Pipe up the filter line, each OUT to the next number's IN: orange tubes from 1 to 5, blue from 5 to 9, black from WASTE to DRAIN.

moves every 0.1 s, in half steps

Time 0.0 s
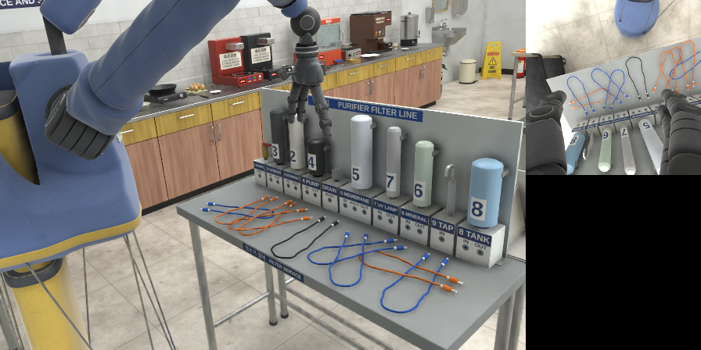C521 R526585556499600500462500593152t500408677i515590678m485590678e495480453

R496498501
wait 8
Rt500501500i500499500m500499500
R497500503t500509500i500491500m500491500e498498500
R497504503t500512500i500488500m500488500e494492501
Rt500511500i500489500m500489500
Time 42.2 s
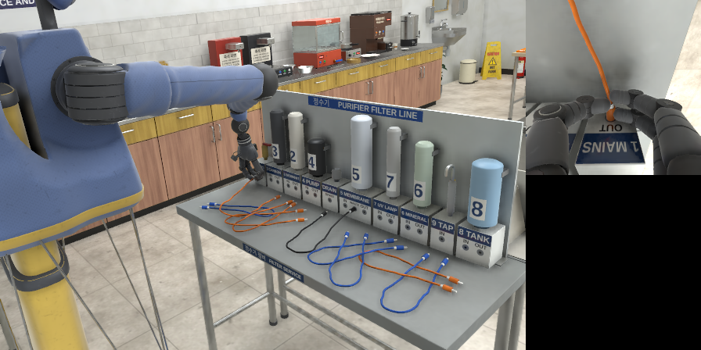C521 R475689725513598513440498580001t500484659i515503660m485511660e492564618

hold
hold
hold
R503494505
R498494500t500507495i500498497m500496497
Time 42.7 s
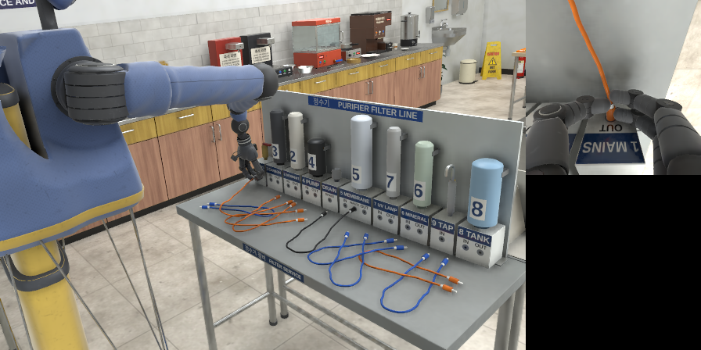C521 R475689725514598513440498580001t500484659i515504660m485511660e492564618

Rt500500498i500508499m500503498
R498492500t500494500i500516500m500509499
R496480499t500492501i500516501m500510501
R492468491t500493501i500512501
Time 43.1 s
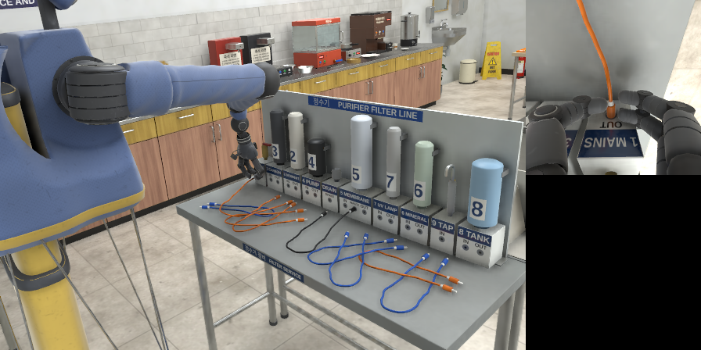C521 R475688725514598513440498580015t500480659i515516659m485518659e493563618

R496458470498498500500t500497500e521472485
R505456446497498503500i500502500m500501500e541468465
R530470420495498505500e560478444
R553488403493496508500e572488423
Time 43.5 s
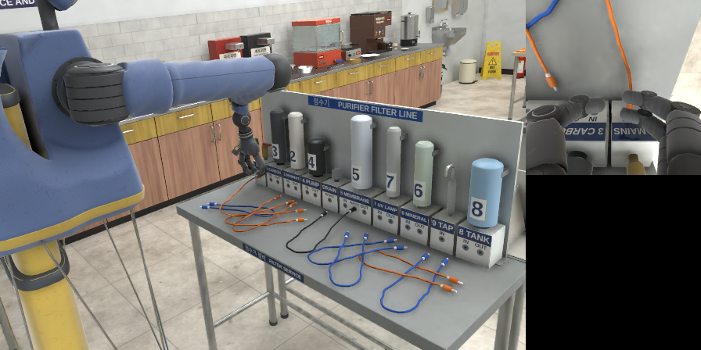C521 R479680711512599511439499579022t500477659i515522660m485521660e502556609

R564498396494496509500e572496417
R566498396494496509500e569496412
R562500397491496508500e561498413
R560498399491496508500e554494417
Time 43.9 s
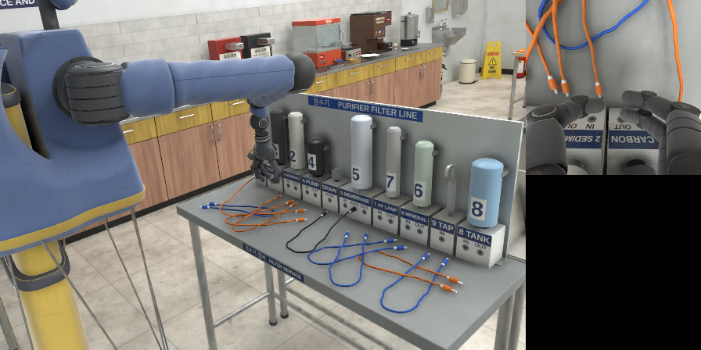C521 R493680688505600507436498577022t500477659i515522660m485521660e518554590

R556502406491496508500
R551504415493496508500
R540512430493496506500
R532516448495498503500
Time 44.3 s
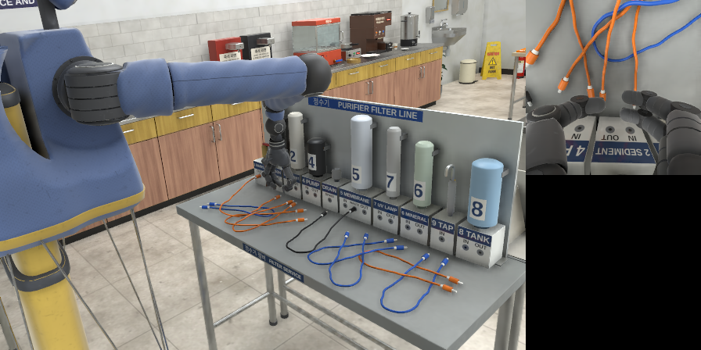C521 R504682671500600503434498575022t500477659i515522660m485521660e527554573

R520516467497498503500
R510512479
R502504491
hold
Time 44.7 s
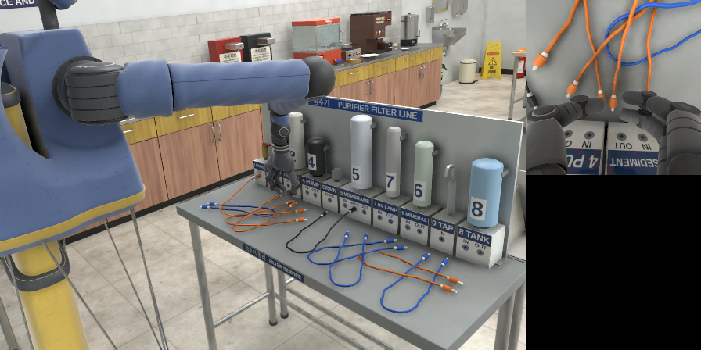C521 R506684667499600502434498575022t500477659i515522660m485521660e529555569

R498498500
hold
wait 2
R487498497500516500500e499504504
R476498493500532500500
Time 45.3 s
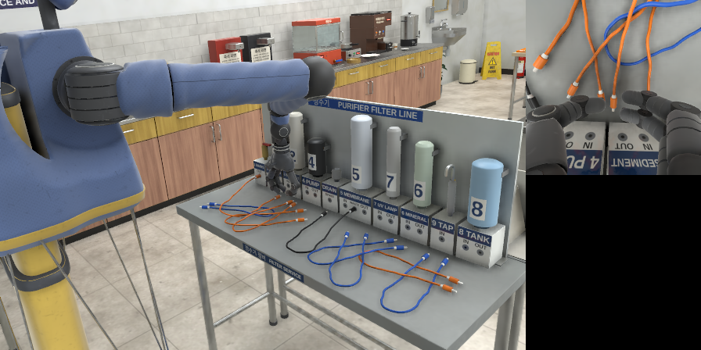C521 R506685666499600502435498576022t500477659i515522660m485521660e529555569

R463506488500548500500
R458516484500558500500
R469534490500540500500
R487546497500518500500
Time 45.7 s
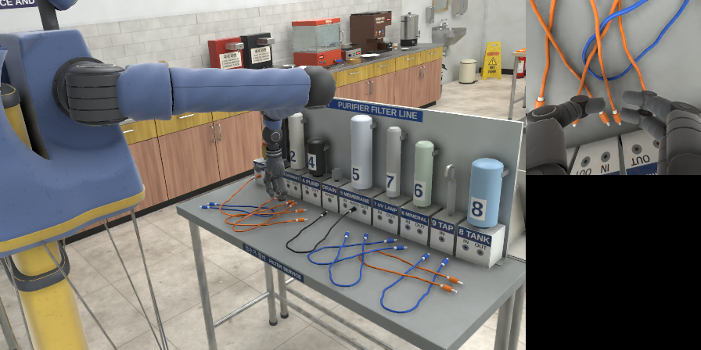C521 R499689664500600502468498595022t500477659i515522660m485521660e529563567

R496544501e493528506
R498536500e493520508
R496524501
R496514499
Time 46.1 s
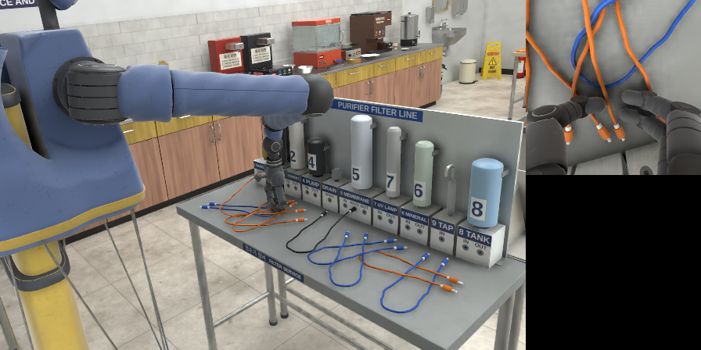C521 R498698664499600501470498596022t500477659i515522660m485521660e528568568

R502504502500494500500
R507500505500488500500
R512498508500480500500
R517498511500474500500
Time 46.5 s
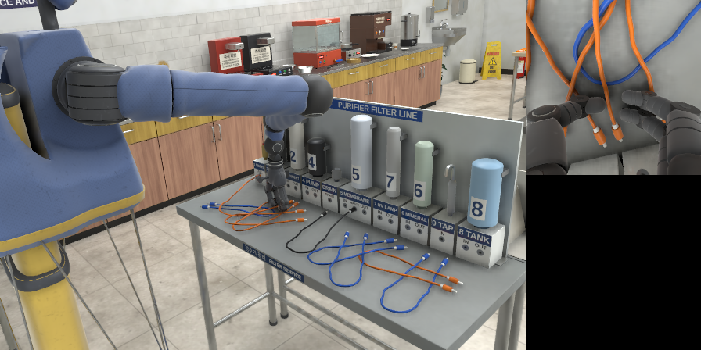C521 R500699664499600501462499592022t500477658i515522660m485521660e527567569

R523498513500466500500
R526498515500462498500
R525500513502466498500t500501500
R519502510502474500500e497488513
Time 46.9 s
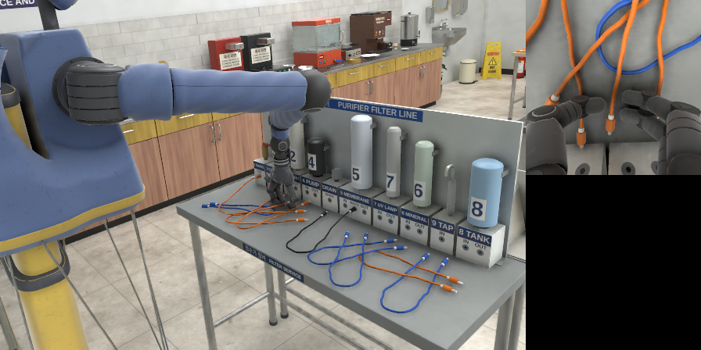C521 R506699667499600501439499579021t500477658i515522660m485521660e527564572

R511502506500484500500e496496509
Rt500499501e497504505
hold
hold
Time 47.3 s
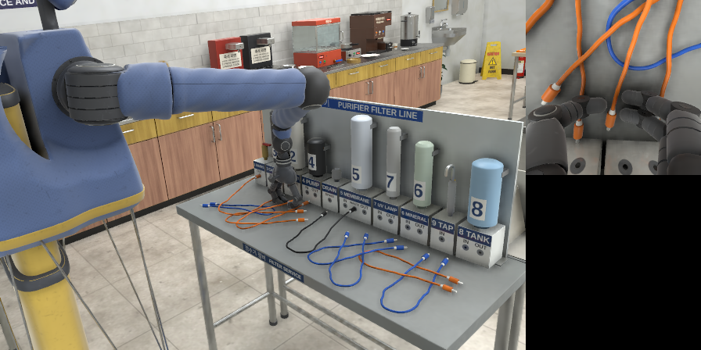C521 R507699668499600501434499575020t500479658i515521660m485521660e526563573

Rt500498502i500500501
hold
Rt500497502
hold
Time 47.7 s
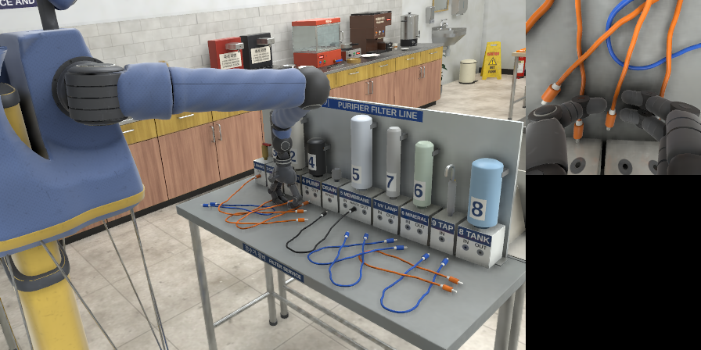C521 R507699668499600501434499575020t500479658i515521660m485521660e526563573

Rt500497502
R498498500t500497502
R500496502500506500500t500496502
R504496509500518500500
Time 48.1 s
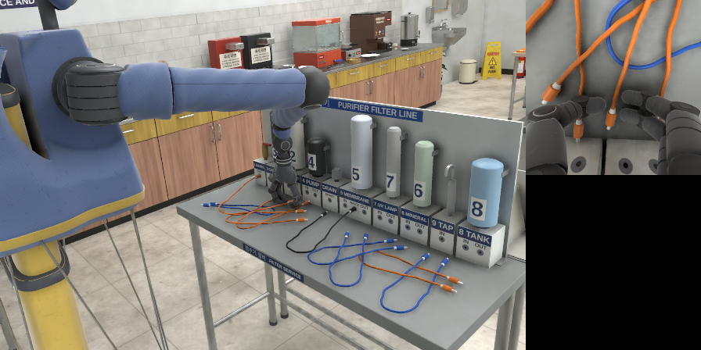C521 R508698668499600501435499576022t500477659i515521660m485521660e526563573

R504498511502522500500
R501498506502514500500t500499501
hold
R496502501t500500501
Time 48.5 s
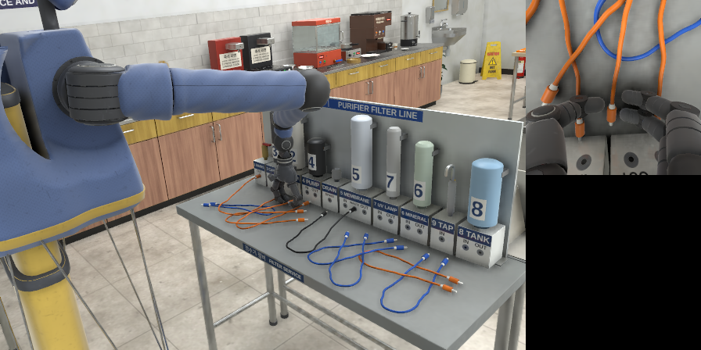C521 R509698670499600501444498583023t500475660i515521660m485521660e526564573

R496504501t500501500
R496504501
Rt500501500
Rt500501500
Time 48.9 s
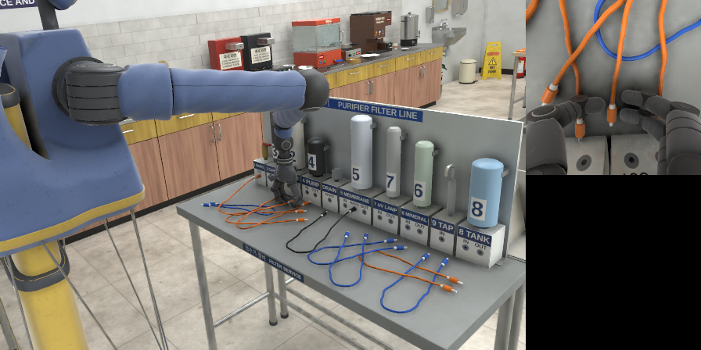C521 R509698670500600501444499583023t500476659i515521660m485521660e526565573

hold
Rt500505500i500495500m500495500
R496502501500498500500
Ri500495500
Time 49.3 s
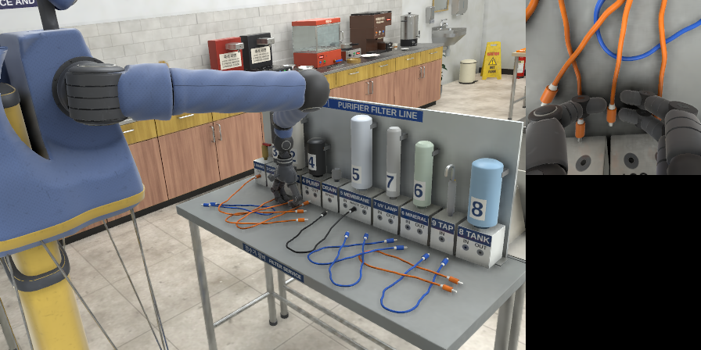C521 R509699670500600501443499582018t500478658i515519660m485519660e526565574

Rt500503500i500495500m500495500
Rt500503500i500495500m500495500
Rt500503500i500495500m500495500
Rt500499500i500495500m500501500
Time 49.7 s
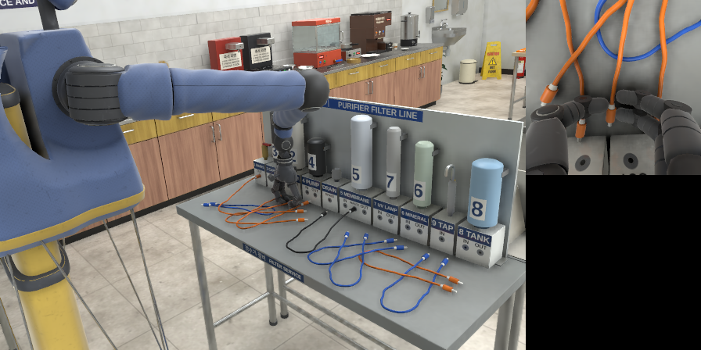C521 R509699670500600501443499582009t500481658i515513660m485514660e526565574

Ri500495500m500501500
Ri500495500
Ri500495500
Ri500495500
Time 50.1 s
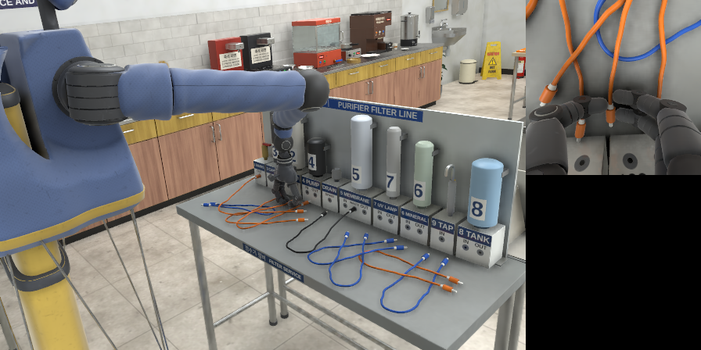C521 R509699670500600501443499582008t500480658i515507660m485514660e526565574

Ri500495500
Rt500504499i500499499m500498499
R498500498500498500500t500507498i500497498m500495498
Rt500511496i500495497m500492497
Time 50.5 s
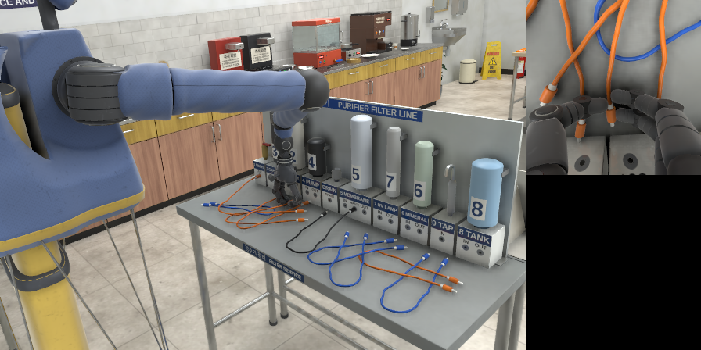C521 R509699670499600501443499582006t500482658i515506660m485514660e526565573

R496500499
Ri500494497
R496496499500502500500m500492497
R496488501502502498500
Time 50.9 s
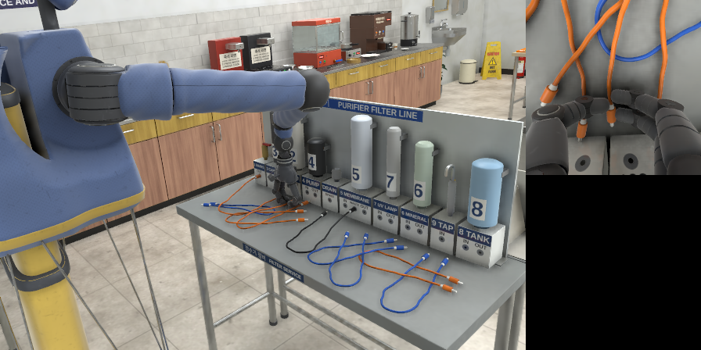C521 R509699670500600501443499582003t500483658i515505660m485513660e526565573

R496478501507502492500t500507497m500494497
R496462501513500483500t500504498i500497498m500496498
R495440503520500471500e515460476
R481426516523500464500e507454494
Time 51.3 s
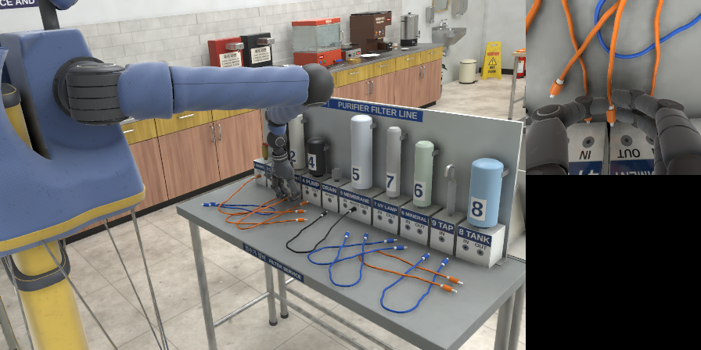C521 R509691671513599511443498582004t500483658i515506660m485513660e529559569

R452430543522498467500i500497498e490464531
R424448567516498478500t500505498i500496498m500495498e466482571
R407474583505498493500t500506497m500494497e451498594
R405494590495498505500t500505498m500495498e442512600
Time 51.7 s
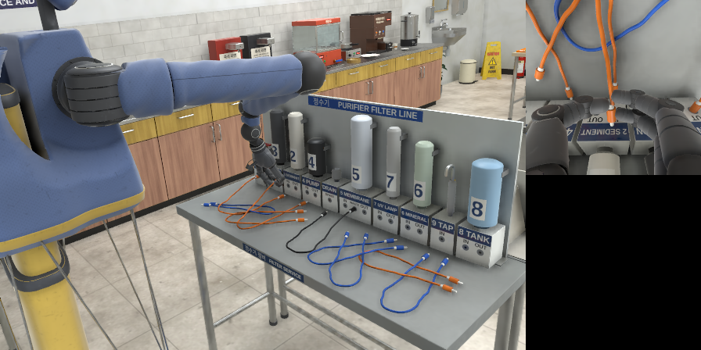C521 R495679684528594522442498581004t500483658i515506660m485513661e522553582

R409508591490498512500e439524595
R430516583487498517500e440532582
R469530566483498524500e450538562
R498540547483500526500e462540541
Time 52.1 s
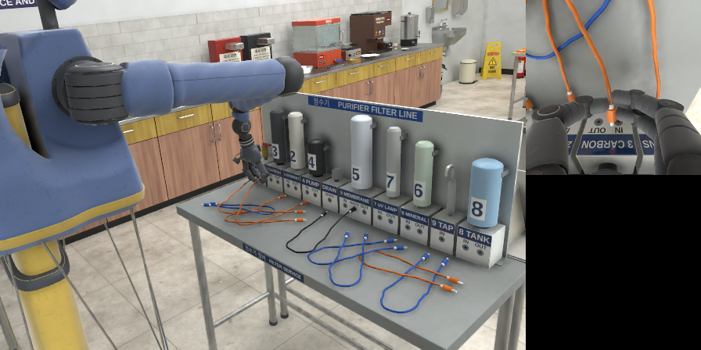C521 R481684702515598512441499581004t500483658i515506660m485513661e509559600

R510532528488500521500
R511518514492500512500
R505506505497500505500
hold
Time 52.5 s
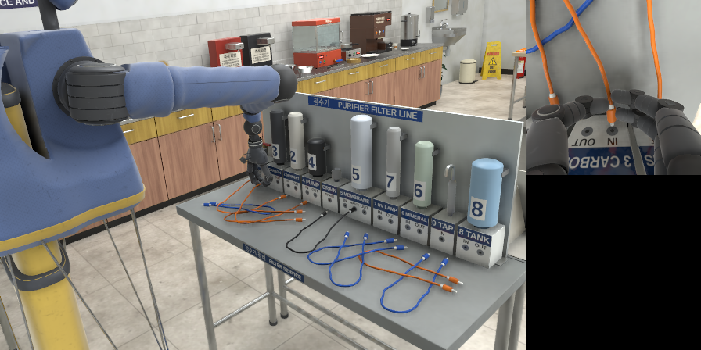C521 R483689706504600505441499581004t500483658i515506660m485513661e505563605

hold
hold
hold
R498500500505502495500
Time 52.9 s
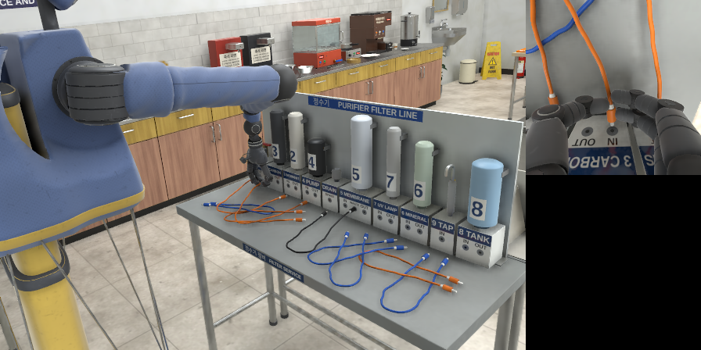C521 R483689706504600505441498581004t500483658i515506660m485513661e505563605

R498502500508504488500
R498502500509504486500
R497500503508502488500
R504498507505502493500
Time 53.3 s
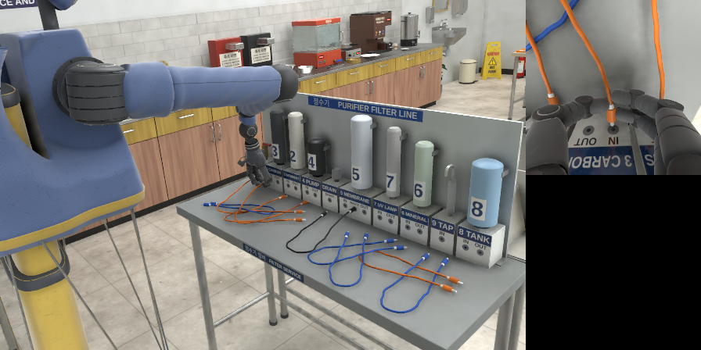C521 R483690706513599511443498582004t500483658i515505660m485513661e506564603

R506498511
hold
R498498502
hold
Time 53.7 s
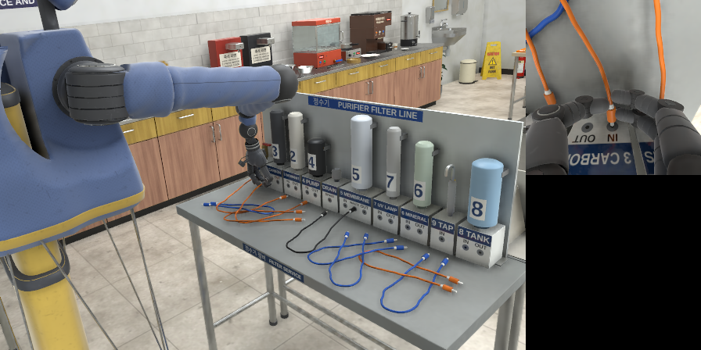C521 R484690708514598511443498582004t500483658i515505660m485513661e506564604

hold
hold
R498496500
R498494500
R498494500498500502500
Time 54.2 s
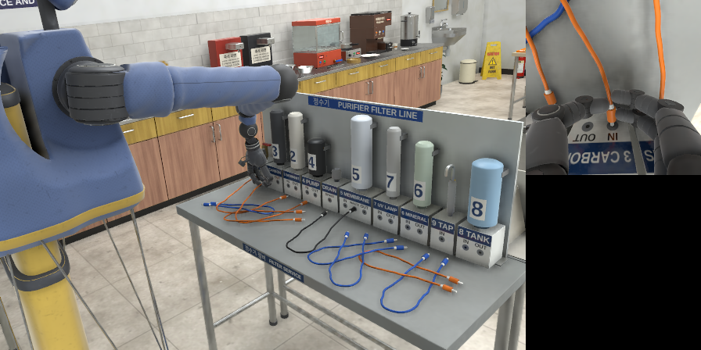C521 R484690708514598512443498582004t500483658i515505660m485513661e506563604

R500498502
R503500505
R503500505
R503496505
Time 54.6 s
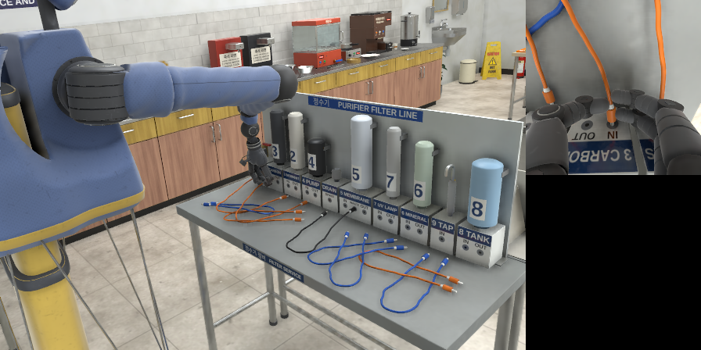C521 R485690708513599511443498582004t500483659i515505660m485514661e506564604

R504494507
R504494507
R506494509t500506497i500496498m500494497
R506494509t500507497i500495498m500494497
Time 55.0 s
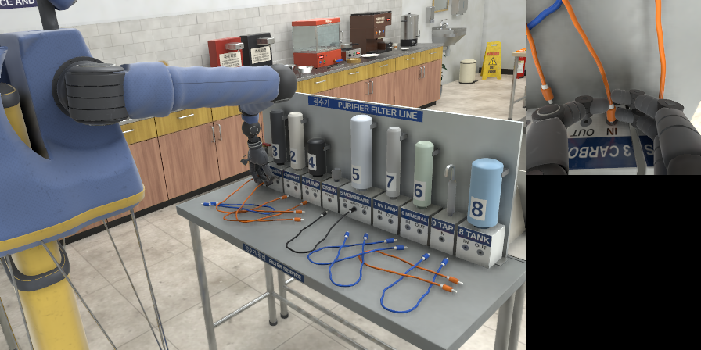C521 R487689710513599511443498582003t500483659i515505660m485513660e505564605

R506494509t500506497
R508494510t500504499i500497499m500497499
R509496512
R506496509t500505498m500497499
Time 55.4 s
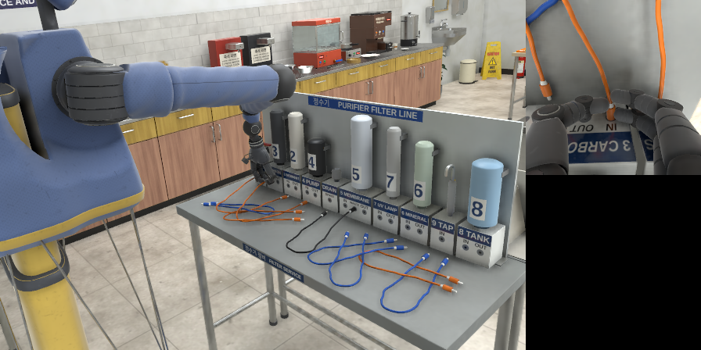C521 R488689711513599511444498582003t500482659i515505660m485512660e505563606

R506496507
Rt500506497i500496498m500496498
hold
Rt500507496i500496497
R503496505t500506497i500498498m500497498
R498496502t500502498i500505499m500502499
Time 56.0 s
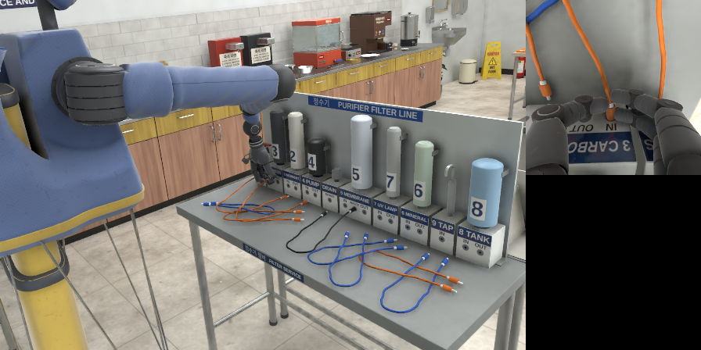C521 R488689711513599511443498582003t500482659i515505660m485512660e505564605

R496496501t500496500i500514500m500508500
Rt500495500i500515500m500509500
R496490501t500494501i500512501m500509501
R494478499t500496500i500506500m500508501
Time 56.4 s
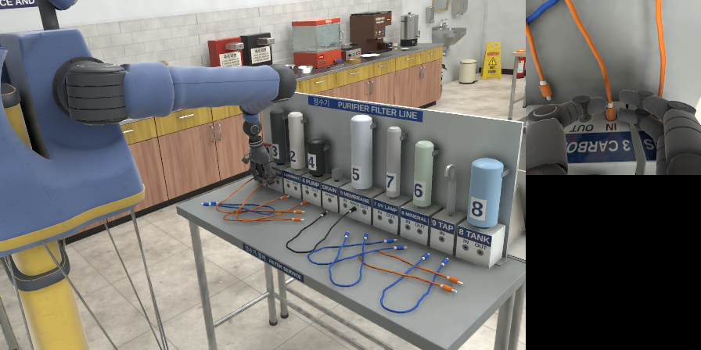C521 R487689711513599511443498582018t500478659i515519660m485519660e505563605

R493464485t500499500m500506501e509476494
R496454464498500502500
R511462438495502507500m500499500
R533480415490504512500
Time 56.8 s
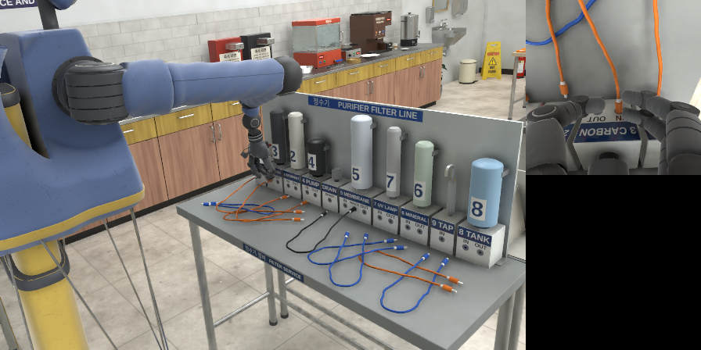C521 R488681703511599510444498583023t500477659i515521660m485524660e511557599

R548502410489504515500m500497500e547504433
R552522417491504514500e540514438
R542534438492502512500t500500499m500499500
R528540459493502508500
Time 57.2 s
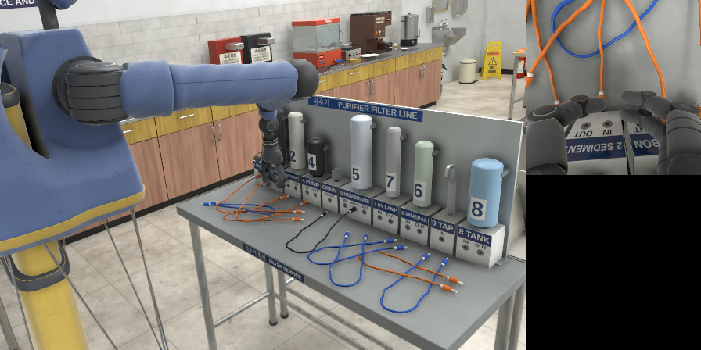C521 R498685686501600504446498584022t500477659i515521660m485521660e520559585

R515536476
R507528486498500500500
R504514491
hold
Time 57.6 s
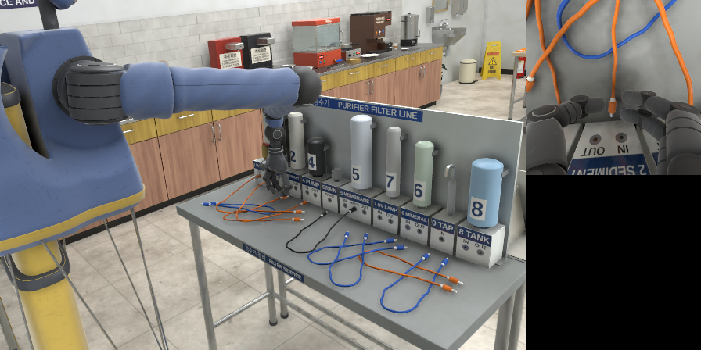C521 R501691682500600502447498584022t500477658i515521660m485521660e521563582

hold
hold
R498510502500502500500
R501522504
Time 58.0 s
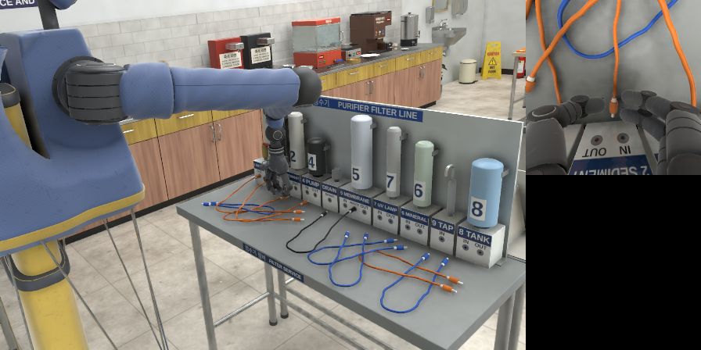C521 R502692682500600502447498585022t500477658i515521660m485521660e521564582

R501528504
R500528502500500500500
R498522498
R498512498500500500500
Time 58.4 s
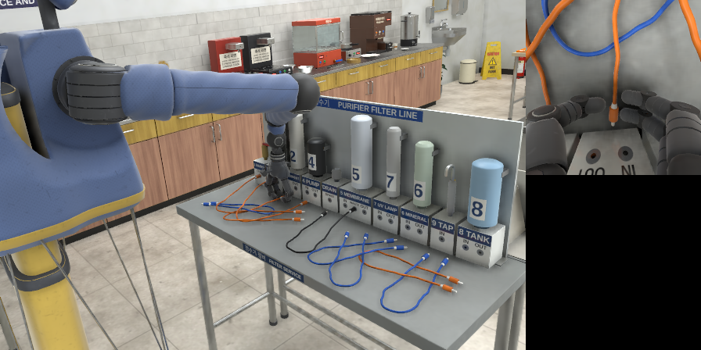C521 R502698682499600502447498585022t500477658i515521660m485521660e520568583

R496504501
Rt500500501
hold
hold
R496502501500498500500t500504501i500496500m500495500
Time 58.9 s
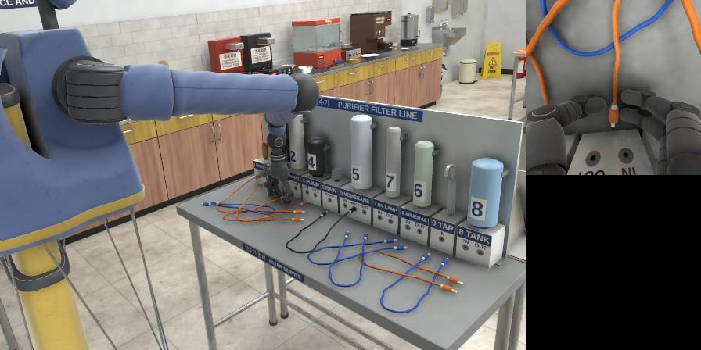C521 R502699682499600502447498585021t500477658i515521660m485521660e520569584

hold
Rt500504501i500495500m500495500
R496502499t500503501i500496500m500495500
Ri500496500m500495500
